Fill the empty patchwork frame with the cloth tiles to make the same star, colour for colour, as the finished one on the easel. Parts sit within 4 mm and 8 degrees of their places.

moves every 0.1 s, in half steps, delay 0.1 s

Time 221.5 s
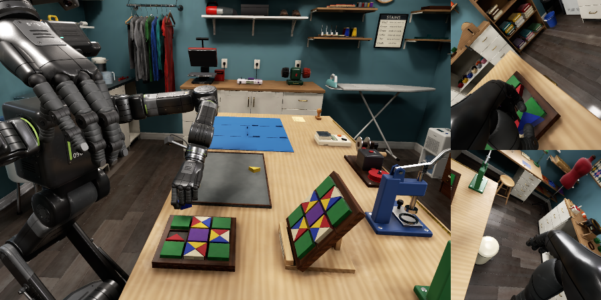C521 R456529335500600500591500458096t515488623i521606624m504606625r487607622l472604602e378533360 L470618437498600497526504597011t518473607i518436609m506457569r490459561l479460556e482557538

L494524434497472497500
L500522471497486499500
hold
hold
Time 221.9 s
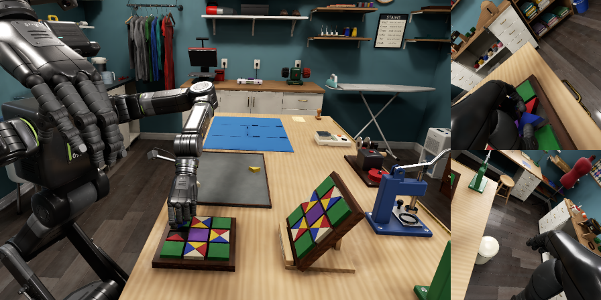C521 R456530335500600500591500458096t515488623i521606624m504606625r487607622l472604602e378533360 L469622422500600496506504600011t518473607i518436609m506457569r490459561l479460556e482553523

hold
hold
hold
hold
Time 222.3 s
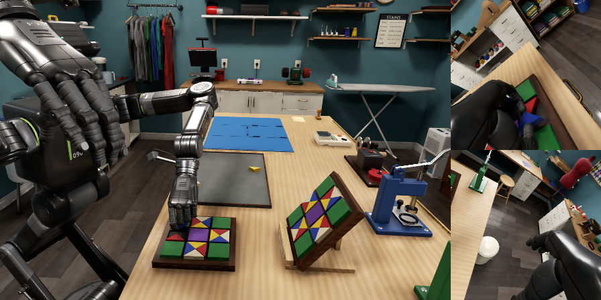C521 R456529335500600500591500458096t515488623i521606624m504606625r487607622l472604602e378533360 L470622422500600496506504600011t518473607i518436609m506457569r490459561l479460556e482553523

L500498504
hold
hold
hold
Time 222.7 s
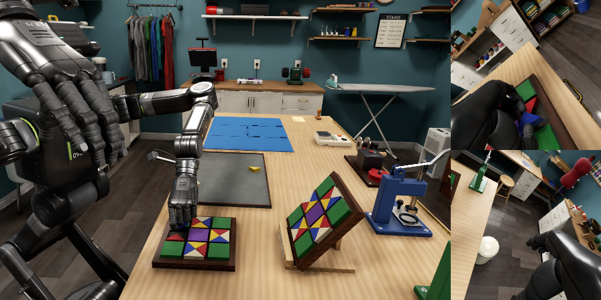C521 R456529335500600500591500458096t515488623i521606624m504606625r487607622l472604602e378533360 L470622422500600496506504600011t518473607i518436609m506457569r490459561l479460556e482553523

L499504503500502500500
L499510503500504500500
L499516503
L499514503
L499510498
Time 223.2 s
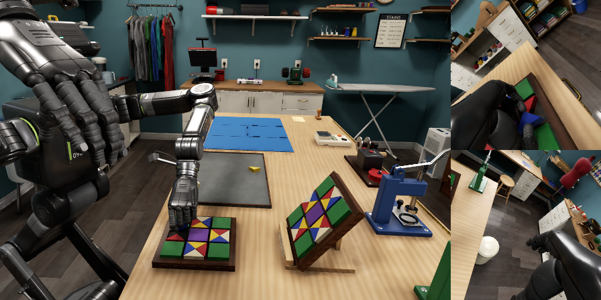C521 R456529335500600500591500458096t515488623i521606624m504606625r487607622l472604602e378533360 L470624422500600496507504600011t518473607i518436609m506457569r490459561l479460556e482555523

L498506496
L498504496
hold
L499504503
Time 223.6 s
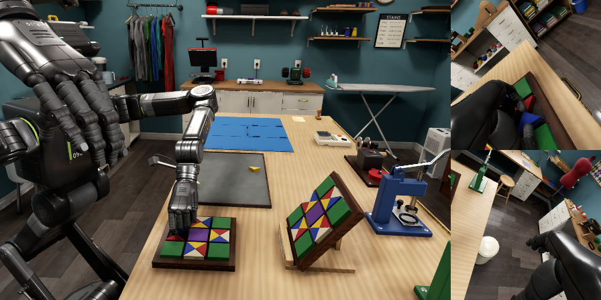C521 R456529335500600500591500458096t515488623i521606624m504606625r487607622l472604602e378533360 L470626421500600496507504600011t518473607i518436609m506457569r490459561l479460556e482556522

L499504503
L500504504
L501500506t499499499i500503498l500500499
Lt500499500i500501500l500500499
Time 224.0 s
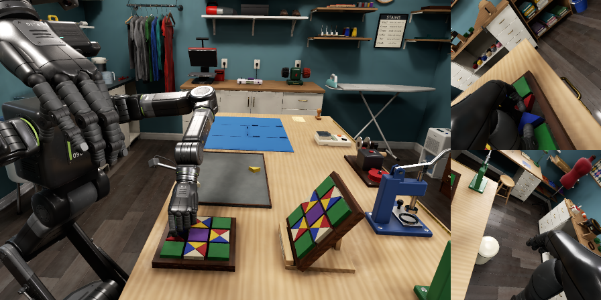C521 R456529335500600500591500458096t515488623i521606624m504606625r487607622l472604602e378533360 L470627421500600496507504600011t518473607i518436609m506457569r490459561l479460556e482556521

Lt500501500i500499500l500500501
Lt500502500l500500501
Lt500503500i500498500
Li500498500
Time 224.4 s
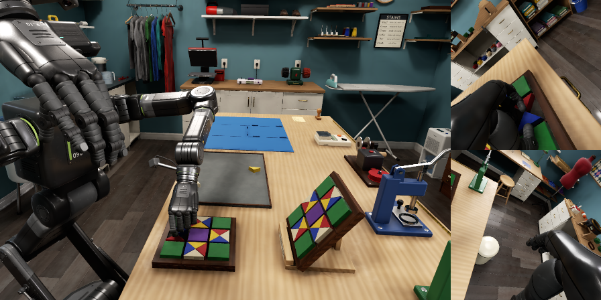C521 R456529335500600500591500458096t515488623i521606624m504606625r487607622l472604602e378533360 L470627422500600496507504600012t517473607i518435609m506457569r490459561l479460556e482556522

Lt500502500i500498500
hold
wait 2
L503482512t500503500i500497500e500490509
L512470525t499506500i499493499m500500503r500500502l500500501e501486526
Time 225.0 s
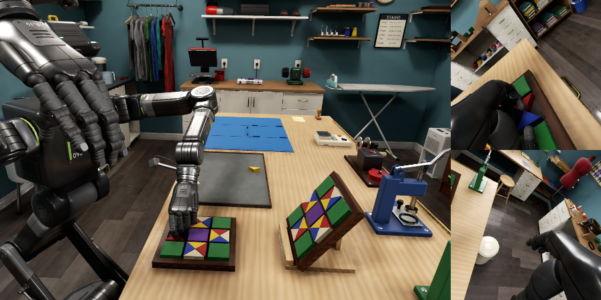C521 R456529335500600500591500458096t515488623i521606624m504606625r487607622l472604602e378533360 L470627422500600496507504600016t517476606i518433609m506457569r490459561l479460556e482556522

L533470558498502501500t499504500m500500504l500500502e503490565
L550484591498504501500m500500504r500500502e504510595
L566494615500506500500r500500502e499520615
L569498622r500500502l500500501e492526618
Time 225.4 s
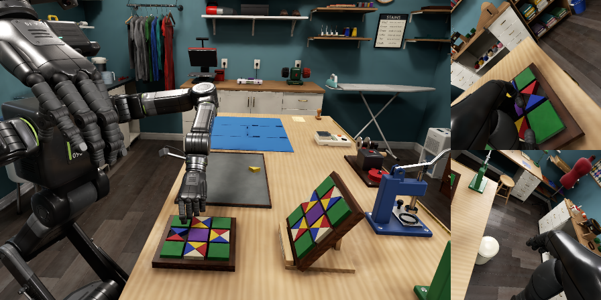C521 R456529335500600500591500458096t515488623i521606624m504606625r487607622l472604602e378532360 L477623433500600495509505599024t516481606i517426608m506457573r490459564l478460558e482555532

L571498623500504500500m500500501e484524610
L571500622500504500500r500501501
L571498622500506500500r500501501l501501501
L571498622502506499500
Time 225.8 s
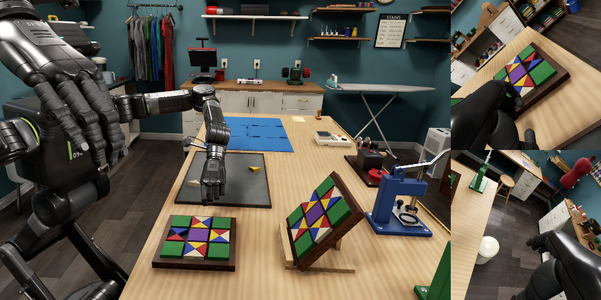C521 R456529335500600500591500458096t515488623i521606624m504606625r487607622l472604602e378533359 L490623456500600495512505599024t517481606i517426608m506457574r490460565l478460559e480560555

L571498623502506499500e468520578
L571498623e470514564
L571498623500504500500e469512558
L571498622500506500500e471510548
